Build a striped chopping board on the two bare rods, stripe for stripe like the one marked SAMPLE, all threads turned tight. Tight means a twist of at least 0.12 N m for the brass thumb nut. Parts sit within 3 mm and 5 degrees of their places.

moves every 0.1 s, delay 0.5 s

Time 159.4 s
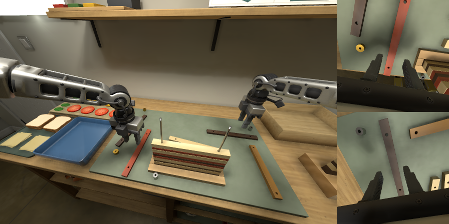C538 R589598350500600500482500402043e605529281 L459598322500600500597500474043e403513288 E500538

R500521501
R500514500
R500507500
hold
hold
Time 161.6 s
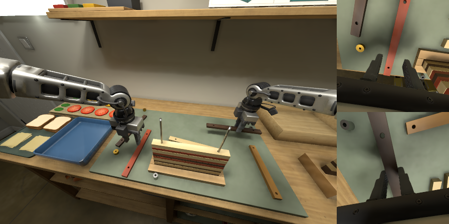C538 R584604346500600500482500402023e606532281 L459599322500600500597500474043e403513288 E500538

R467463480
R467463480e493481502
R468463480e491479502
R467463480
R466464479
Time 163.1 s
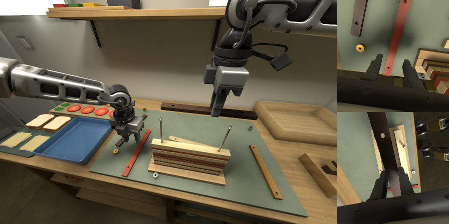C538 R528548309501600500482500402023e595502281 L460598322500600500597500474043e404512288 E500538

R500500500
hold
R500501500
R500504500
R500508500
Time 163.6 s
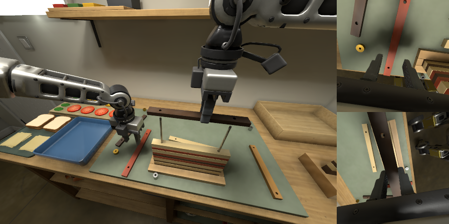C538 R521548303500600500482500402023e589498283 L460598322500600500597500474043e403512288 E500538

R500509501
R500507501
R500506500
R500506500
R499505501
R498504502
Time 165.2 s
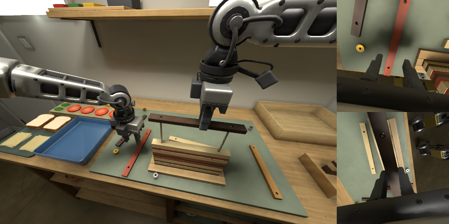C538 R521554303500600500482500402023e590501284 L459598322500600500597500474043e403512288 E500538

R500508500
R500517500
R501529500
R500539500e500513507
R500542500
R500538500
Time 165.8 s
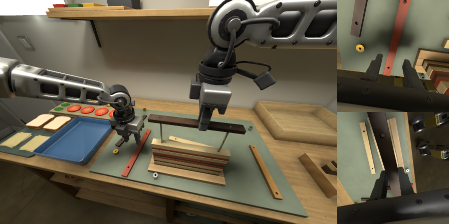C538 R520555303500600500483500401023e590502285 L460598322500600500597500474043e403512288 E500538

R500529500
R500518500500500500517
R500508500
hold
R500500500
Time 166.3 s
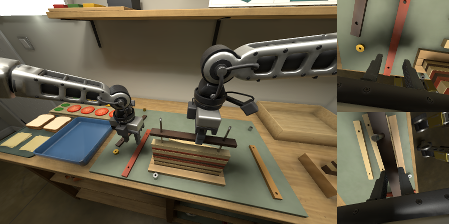C538 R521572303500600500483500401023e590508288 L460599322500600500597500474043e403513288 E500538

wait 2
R500492500
R501484501
R504479507500502500500
R509477515500503500500
R520478523500503500500
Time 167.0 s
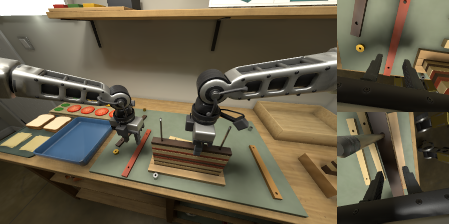C538 R521581303500600500483500401040e590512289 L460599322500600500597500474043e403513288 E500538

R530480527
R539485519500501500500e523499481
R545489509500502500503
R548493498
R548497489500502499500
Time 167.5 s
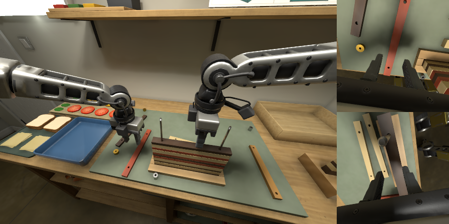C538 R522573307500600500481500402040e592509287 L460599322500600500597500474043e404513288 E500538

R547501483500503499500
R545503480500504500500
R542506478500504500500
R537508479500504499500
R527507483500504499500
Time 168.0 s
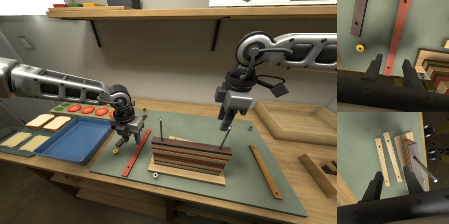C538 R544565314499600500477499403043e605510276 L459598322500600500597500474043e403512288 E500538

R517505489
R508502495
hold
R500500500
hold
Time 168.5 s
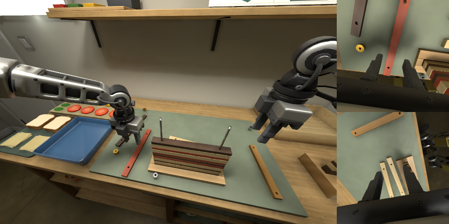C538 R568567304499600500471500404043e621520255 L459598322500600500597500474043e403513288 E500538

L500501500500500500495
L501508500
L502518500
L501528500
L499535499e504523508
L499534500e500527506
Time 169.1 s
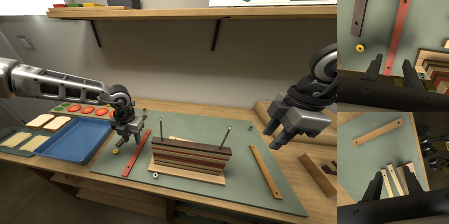C538 R573568301500600500469500405043e623523250 L459598322500600500597500474043e403513288 E500538

L500529500501500500500
L500522500
L500514500
L500507500
hold
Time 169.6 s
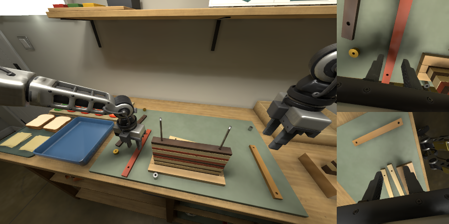C538 R572568301500600500469500405043e623523250 L460610322500600499597500474038e405519291 E500538

hold
L500500500500500500462
hold
hold
hold
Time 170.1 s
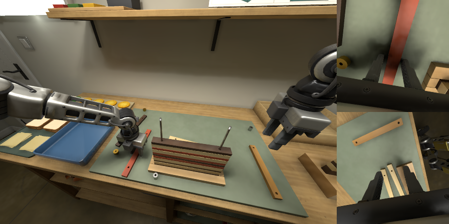C538 R572568301500600500469500405043e623523250 L460621322500600500597500474038e406527293 E500538

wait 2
L500491500
L500481500500501500500
L500475500500503500500
L500473499500505500500
L502468500500510500500
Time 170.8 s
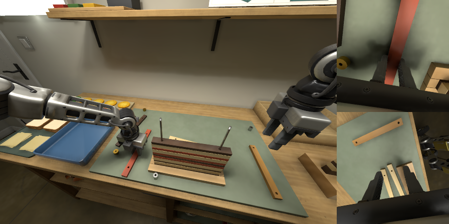C538 R572568301500600500469500405043e623523250 L460621322500600500597500474023e406527293 E500538

L504463500500515500500
L507460500499518500500
L509459500499519501500
L512458501500519501500e506479497
L514458500500519500500e508481498
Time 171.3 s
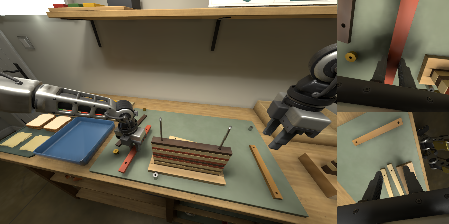C538 R572568301500600500469500405043e623523250 L460611322500600500595500470023e404522291 E500538

L517457500500519500500e510482499
L520458500500519500500e512483500
L523458499500518500500e516483501
L524458498500518500500
L526459497500519500500
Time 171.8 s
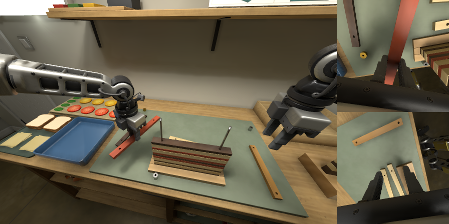C538 R572568301500600500469500405043e623523250 L464589322500600500580500441023e404512288 E500538

L528461496500519500500
L531464494500518500500
L533469491500518500500
L534476486500519500500
L534483482500519500500
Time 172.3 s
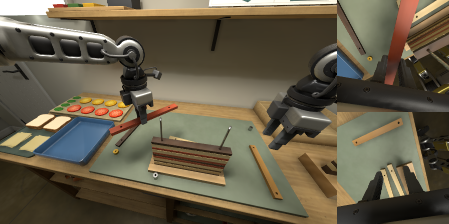C538 R572568301500600500469500405043e623523250 L475565321500600500554501416023e411502288 E500538

L534490479500519500500
L532497478500518500500e524495501
L527504479499517499500e520498501
L521508483499516499500
L512510490500511500500
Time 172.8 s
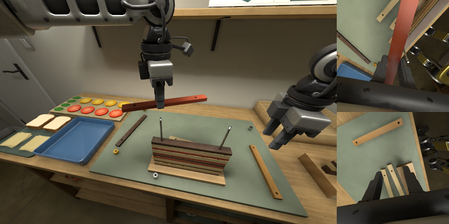C538 R572568301500600500469500405043e623523250 L492547317499600500521500402023e426496290 E500538

L505509497500506500500
L501506500
hold
hold
hold
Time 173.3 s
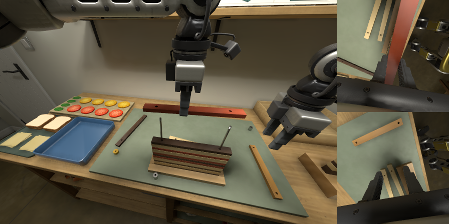C538 R572568301500600500469500405043e623523250 L508546306500600500487500401023e438494291 E500538

L499504500
L498508500
L499509500
L500507500
L500506500
L500506500
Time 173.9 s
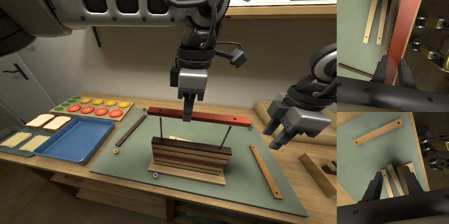C538 R572568301500600500469500405043e623523250 L510549305500600500482500402023e439495292 E500538

L499505501
L498504502
L499503501
L500502499
L502502498
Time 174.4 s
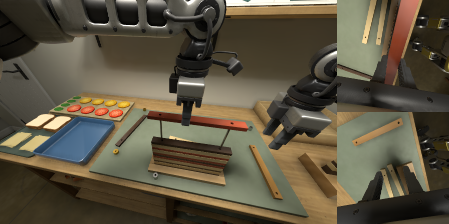C538 R572568301500600500469500405043e623523250 L509553305500600500482500402023e438497293 E500538

L503502498
L501503499
L499501501
L499501501
hold
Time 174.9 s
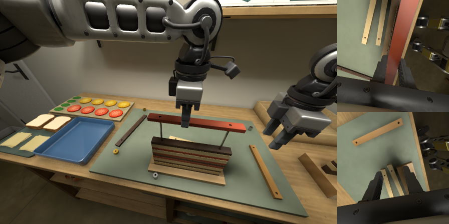C538 R572568301500600500469500405043e623523250 L509554305500600500482500402023e438498293 E500538

hold
hold
L500506500
L500515500
L500527500
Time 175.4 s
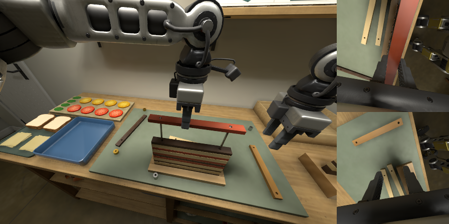C538 R572568301500600500469500405043e623523250 L509555305500600500482500402023e438498293 E500538

L500535500
L500537500
L500534500
L500525500
L500515500501500500517
L500507500
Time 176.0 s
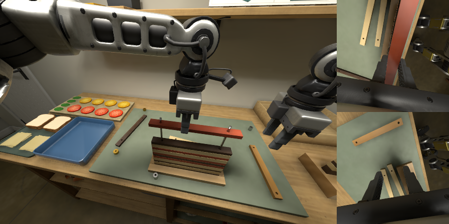C538 R572568301500600500469500405043e623523250 L509564305500600500482500402023e438503296 E500538

hold
hold
hold
hold
R495504504e498493504 L500492500
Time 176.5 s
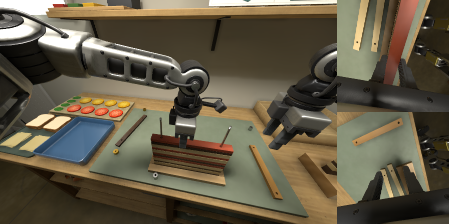C538 R572568301500600500469500405043e623523250 L509578305500600501482500402040e439508298 E500538

R489508508e495493512 L500483501500499500500
R482513514e491495522 L498474503500494500500
R476520520e486494530 L496469507500488500500
R471523524e482493535 L492473513500484500500
R469524525e479497537 L489482520499483500500
R468525525e476499537 L485492526499482500500
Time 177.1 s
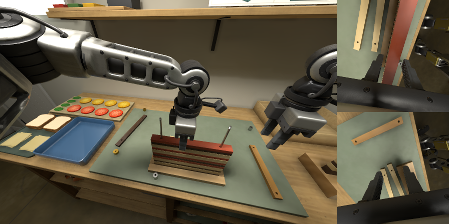C538 R570570302500600500469500405043e622521253 L509575305500600501482500402040e439507297 E500538

R468525526e473501536 L481502531500482500503
R468525526 L478510534501483500500
R468524525 L475516536500483500500
R470523524 L473520536500483500500e489510503
R473521522 L471523534500483500500
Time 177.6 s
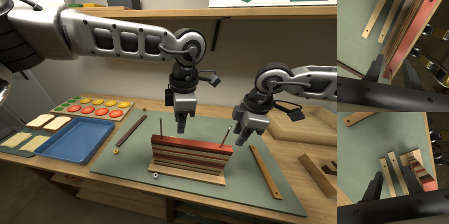C538 R556581313500600500469500405043e615519268 L505563312500600500507500400040e436502295 E500538

R480516516 L469525531501483500500
R487510510 L466527528501484500500
R493504505 L464527524500484500500
L462526520500483500500
L461525518501482500500
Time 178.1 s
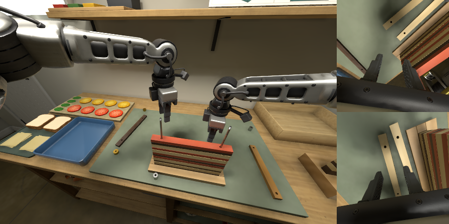C538 R538596328500600500469500405043e595523288 L490572333500600499543499410043e429508296 E500538

L461523517501483500500
L460520517500483500500
L460518516500483500500
L462517515500484501500
L465515514500485501500
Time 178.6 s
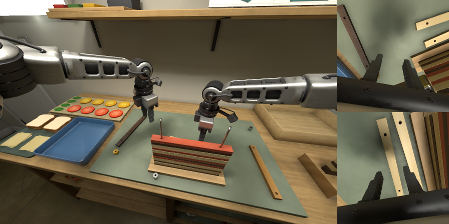C538 R534598331500600500469500405043e592524291 L472586344500600500567500426043e421515297 E500538

L473510512500488500500
L481507508500492500500
L491503504
hold
L500500500501500500500
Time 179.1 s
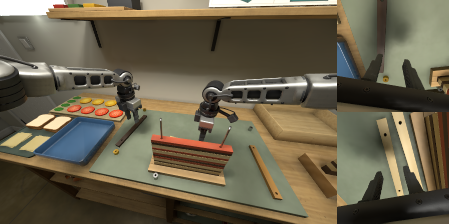C538 R534598331500600500469500405043e592524291 L451596353500600500587500451043e413522295 E500538

hold
hold
R500509502500500500495
R500519503
R500529501
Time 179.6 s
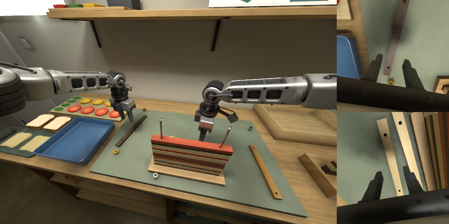C538 R534598331500600500469500405043e592524291 L444599356500600500592500460043e411525295 E500538

R500534500
R501534500
R501529501
R500522500
R500515499
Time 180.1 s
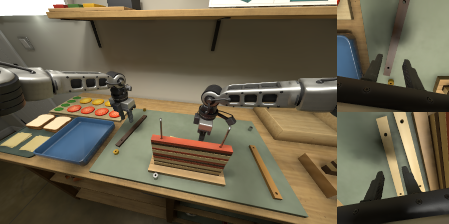C538 R534606331500600500469500405038e591528292 L444599356500600500592500460043e411524295 E500538

R500507500
hold
hold
R500499500500500500462
hold
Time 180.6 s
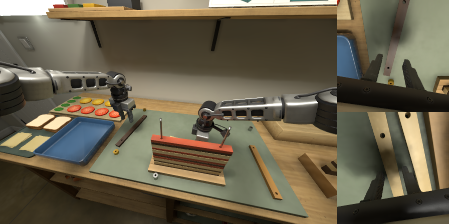C538 R535620331500600500469500405038e589535294 L444599356500600500592500460043e411524295 E500538

R500500500
hold
hold
hold
R500491500
